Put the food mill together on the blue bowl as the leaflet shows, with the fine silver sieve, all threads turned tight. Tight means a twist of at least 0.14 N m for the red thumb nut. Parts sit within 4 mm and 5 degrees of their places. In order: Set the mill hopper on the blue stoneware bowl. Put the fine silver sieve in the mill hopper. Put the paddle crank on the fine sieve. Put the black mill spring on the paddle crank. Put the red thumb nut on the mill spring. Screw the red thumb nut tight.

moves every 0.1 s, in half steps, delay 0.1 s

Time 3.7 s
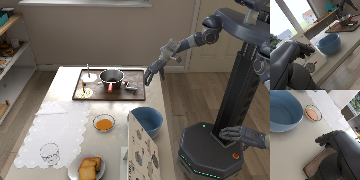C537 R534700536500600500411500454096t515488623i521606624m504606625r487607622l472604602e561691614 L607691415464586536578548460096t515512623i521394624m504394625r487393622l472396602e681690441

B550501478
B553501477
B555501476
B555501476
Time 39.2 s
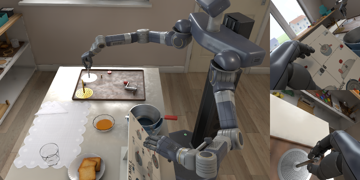C537 R420720610500600501406500535006t515533625i524554626m506555626r490540566l479539560e520667627 L529691403472587541570548447096t515512623i521394624m504394625r487393622l472396602e607690416

Rt500502499i500496498m500499499
Rt500506498i499495498m500498498r500500499l500500499
Rt500507498m500497498r500500497l500500497
Rt500506498i499498499
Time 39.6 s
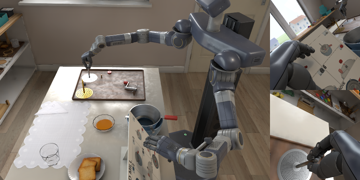C537 R421720610500600501406500535002t515535625i524550625m506554626r490540566l479539559e520667627 L529691403472586541570548447096t515512623i521394624m504394625r487393622l472396602e607690416

Ri499498500r500500497
Rr500501498l500501498
Rt501505499r500501498
hold
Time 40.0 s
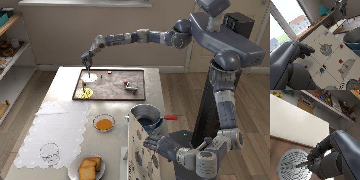C537 R421720610500600501406500535001t515536624i524550626m507553626r490540562l479539556e520667627 L529691403472586541570548447096t515512623i521394624m504394625r487393622l472396602e607690416

hold
hold
R503498500
hold
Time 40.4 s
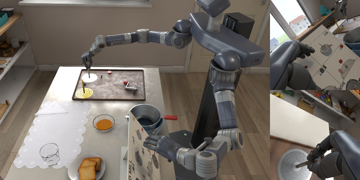C537 R421720610500600501406500535001t515535625i524550626m507553626r490541561l478540555e520667627 L529691403472587541570548447096t515512623i521394624m504394625r487393622l472396602e607690416

hold
R503478500
R505458496
R511438488497494500500
R520426480497488500500
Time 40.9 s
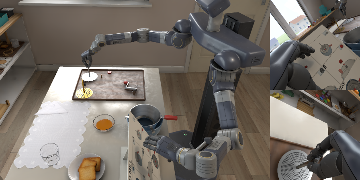C537 R421716610500600501406500535001t515535625i524550626m507553626r490541561l478540555e521665627 L529691403472587541570548447096t515512623i521394624m504394625r487393622l472396602e607690416

R531420468497482500500t500506498r500501499e512466521
R541420458496476499500m499496498l500500499e512466521
R544420455494474498500t500507498r500501498e516474519
R543420452494474498500e512474514
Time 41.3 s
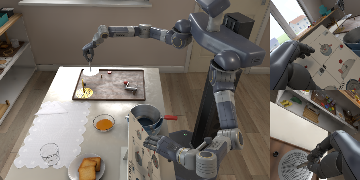C537 R427700603500600498402501522001t515536624i524550626m506553626r490541561l478540555e524659632 L529691403472586541570548447096t515512623i521394624m504394625r487393622l472396602e607691416

R544424451496474499500l501500499e506470509
R547428448496474499500
R552436441496474499500
R555444434496476499500
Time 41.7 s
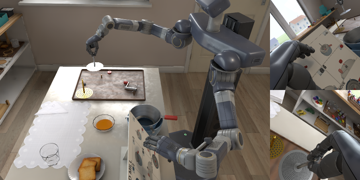C537 R437683592502600495400502502001t515536624i524550626m506553626r490542559l479540554e526653635 L529691403472587542570548447096t515512623i521394624m504394625r487393622l472396602e607691416

R557456430498478499500e497482500
R558466426498478499500e495484496
R559474425498480499500e490490493
R559482422498482499500e487494488
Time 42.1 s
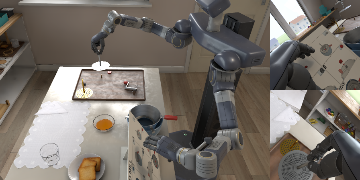C537 R449673576503600494401502484001t515536624i524550626m506553626r490542559l479540554e526650635 L529691403472587541570548447096t515512623i521394624m504394625r487393622l472396602e607690416

R560492420500484500500e485492486
R560498420500484500500e482490481
R560502420500486500500e480490480
R560506420500488500500
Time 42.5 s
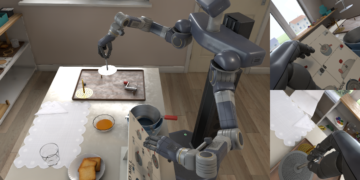C537 R462671559503600494404502472001t515536624i524550626m506553626r490542559l479540554e523648633 L529691403472587541570548447096t515512623i521394624m504394625r487393622l472396602e607691416

R559508419502488501500
R559510419502488501500
R559512419499488502500e468490456
R559512422500488500500e468488453
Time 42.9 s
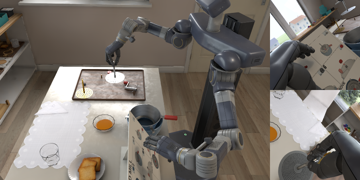C537 R475674540503600496407501463001t515536624i524550626m506553626r490542559l479540554e517647625 L529691403472587541570548447096t515512623i521394624m504394625r487393622l472396602e607691416

R559512422502488501500e465488444
R560510420502488501500e464490438
R560512420500488500500e468488433
R557512420500488503500
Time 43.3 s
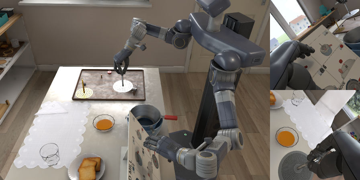C537 R488677522503600497411501454001t515536624i524550626m506553626r490542559l479540554e510644613 L529691403472587541570548447096t515512623i521394624m504394625r487393622l472396602e607690416

R559512422500488503500
R559510422500488500500
R559510422500488500500e483490412
R559510422502488501500e490486407
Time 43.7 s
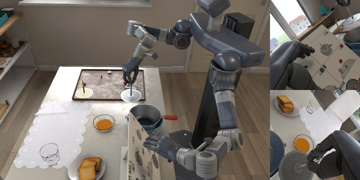C537 R500680504502600498416500446001t515536624i524550626m506553626r490542559l479540554e504642596 L529691403472586542570548447096t515512623i521394624m504394625r487393622l472396602e607690416

R555510426502490501500e495492411
R549510434502490501500e499498422
R544508445499490502500e503500437
R535506456499492502500
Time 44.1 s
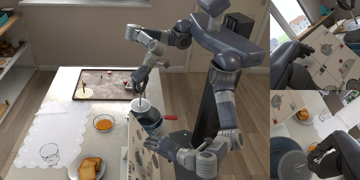C537 R512682487501600500420501440001t515536624i524550626m506553626r490542559l479540554e502640576 L529691403472586542570548447096t515512623i521394624m504394625r487393622l472396602e607690416

R526502469
R517502480500498500500
R509500492
hold
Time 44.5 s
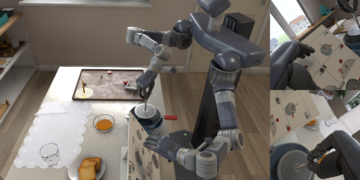C537 R518684479500600500423500437001t515536624i524550626m506553626r490542559l479540554e503640567 L529691403472586542570548447096t515512623i521394624m504394625r487393622l472396602e607691416

hold
hold
hold
hold
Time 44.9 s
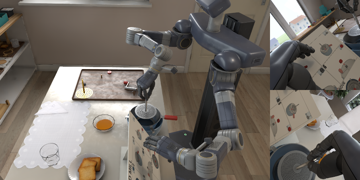C537 R518684479500600500423500436001t515536624i524550626m506553626r490542559l479540554e503640566 L529691403472586542570548447096t515512623i521394624m504394625r487393622l472396602e607691416

hold
hold
R499510504499500502500
R499522504496500502500
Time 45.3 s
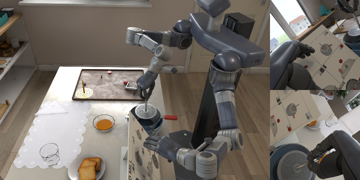C537 R518684479500600500423500436001t515536624i524550626m506553626r490542559l479540554e503640567 L529691403472586542570548447096t515512623i521394624m504394625r487393622l472396602e607691416

R501532506496500502500
R502540504e498518503
R502548504e498518503
R500552503e496526505
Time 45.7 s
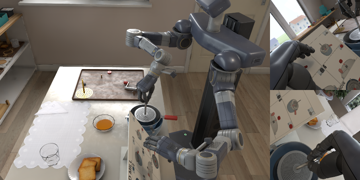C537 R518691479499600498423498436001t515536624i524550626m506553626r490542559l479540554e503644568 L529691403472586542570548447096t515512623i521394624m504394625r487393622l472396602e607691416

R500550503e498528499
R502544504e498526499
R503534502e500520500
R502528501e500516500
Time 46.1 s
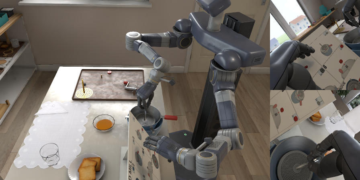C537 R518702479499600498423498436001t515536624i524550626m506553626r490542559l479540554e502649568 L529691403472586541570548447096t515512623i521394624m504394625r487393622l472396602e607690416

R502518501e499508502
R500510503499500502500
hold
hold
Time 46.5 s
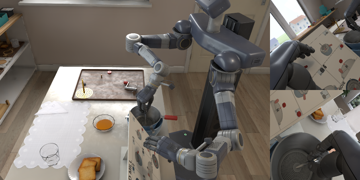C537 R518707479499600497423497436000t515536624i524550626m506553625r490542559l479540554e502652568 L529691403472586542570548447096t515512623i521394624m504394625r487393622l472396602e607691416

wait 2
Rt500504498m500497498
Rt500502500i500499500m500499500
Rt500499500i500501500m500501500
Rt500498500i500502500m500502500
Rt500497500i501507502m500504500
Rt500496500i501507501m500505500
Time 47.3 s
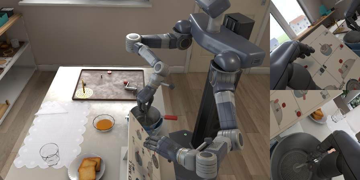C537 R518707479499600497423497436002t515534625i524550626m506554625r490542559l479540554e502652568 L529691403472586542570548447096t515512623i521394624m504394625r487393622l472396602e607691416

Rt500489500i500519499m500513500r500500502l500500502
Rt500485500i500518499m500517500r500500503l500499504
Rt500490500i499516499r500500504
Rl500499504
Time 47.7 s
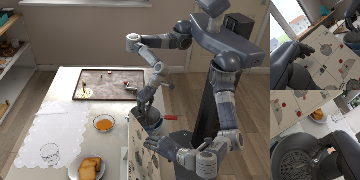C537 R518707479499600497423497436026t515525625i524565626m506566625r490542561l479540555e502652568 L529691403472586542570548447096t515512623i521394624m504394625r487393622l472396602e607691416

Rr500500502l500500502
Ri500501500r500500502
hold
Rr500499501l501500501
R502496501r500499501
R502480501
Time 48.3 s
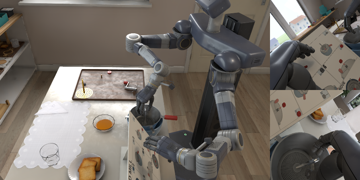C537 R518707479499600497423497436038t515520625i523573626m506574625r490541565l479539559e502652568 L529691403472586542570548447096t515512623i521394624m504394625r487393622l472396602e607691416

R501460506
R498446516500498497500
R494448531496496495500e496478542
R485478559494490491500e494500588
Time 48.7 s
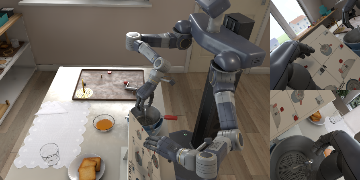C537 R518700480499600497423498436038t515520625i524573626m506574625r490541566l479539560e502649570 L529691403472586542570548447096t515512623i521394624m504394625r487393622l472396602e607691416

R478514586494486485500e502528624
R475532599493484482500e517546640
R475532599492484484500e533544642
R478532596492484484500e548540639
